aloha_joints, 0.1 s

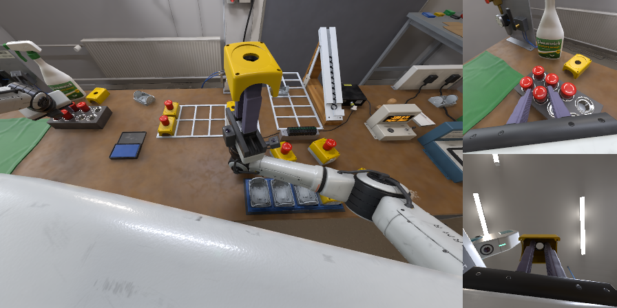R joints 53 6 -92 83 -126 -99 -141, 363 37 426, 1 1 100, 87 50 -1, 25. L joints 81 69 -121 41 78 -25 57, 486 848 73, 38 61 -70, 85 -52 1, 42. Torso joints 371. Base. Head 13 57. Camera 138 15 546, 53 12 -84, 22 -98 0
[1.410, 1.200, -2.116, 0.714, 1.361, -0.442, 0.993, 0.33, 0.928, 0.100, -1.606, 1.448, -2.191, -1.724, -2.460, 0.20, 0.371, 0.000, 0.000, 0.000, 0.218, 1.000]

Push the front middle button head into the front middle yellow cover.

[1.408, 1.198, -2.116, 0.710, 1.364, -0.442, 0.991, 0.19, 0.929, 0.100, -1.606, 1.448, -2.191, -1.724, -2.460, 0.12, 0.371, 0.000, 0.000, 0.000, 0.218, 0.999]
